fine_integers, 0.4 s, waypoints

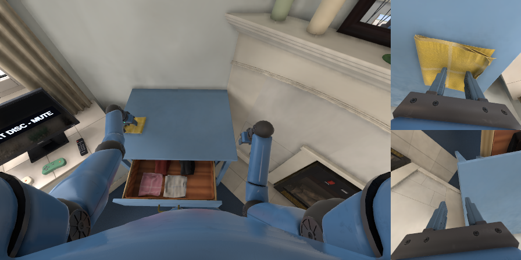R 488 -276 287, 27 0 -96, 0 100 0, 44. L 686 433 193, 33 -1 -94, 5 100 0, 42. Base. Head 0 56. Camera 100 0 988, 56 0 -83, 0 -100 0
48817,-27593,28749,-6,28643,-7,4385,68586,43267,19305,732,28013,-64,4212,0,0,0,-1,9812

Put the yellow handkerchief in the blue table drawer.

48884,-27570,28715,-7,28651,-10,4385,68383,41316,18868,736,28054,-106,4224,8,0,0,0,9818
